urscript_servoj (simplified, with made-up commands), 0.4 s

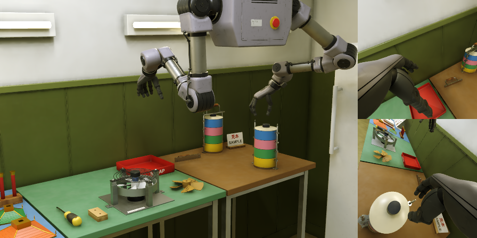R joints -35 49 126 61 -50 -39, 281 -322 264, 0 0 -100, 56 83 0, 46, tips 15 16 125, 23 77 126, 5 78 126, -14 78 122, -35 78 110. L joints -5 -4 132 12 -87 10, 423 195 381, 4 -34 -94, -100 -3 -3, 96, tips 15 12 123, 26 -105 124, 5 -106 125, -16 -106 122, -40 -102 103. Torso joints 783. Base. Camera -1318 1079 664, 85 -49 -20, -50 -86 -1
right: servoj([-0.6129, 0.8531, 2.1974, 1.0695, -0.8786, -0.6859])
right: rq_move(133)
right: set_thumb([0.015, 0.016, 0.125])
right: set_index([0.023, 0.077, 0.126])
right: set_middle([0.005, 0.078, 0.126])
right: set_ring([-0.014, 0.078, 0.122])
right: set_little([-0.035, 0.078, 0.110])
left: servoj([-0.0933, -0.0688, 2.3047, 0.2096, -1.5113, 0.1725])
left: rq_move(0)
left: set_thumb([0.015, 0.012, 0.123])
left: set_index([0.026, -0.105, 0.124])
left: set_middle([0.005, -0.106, 0.125])
left: set_ring([-0.016, -0.106, 0.122])
left: set_little([-0.040, -0.102, 0.103])
set_torso([0.783])
set_base([0.000, 0.000, 0.0000])

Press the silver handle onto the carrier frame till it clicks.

right: servoj([-0.6076, 0.8444, 2.1970, 1.0677, -0.8864, -0.6905])
right: rq_move(132)
right: set_index([0.024, 0.076, 0.126])
right: set_middle([0.005, 0.077, 0.126])
right: set_ring([-0.013, 0.078, 0.122])
left: servoj([-0.0910, -0.0636, 2.3041, 0.2123, -1.5112, 0.1754])
set_base([0.012, 0.018, 0.0507])
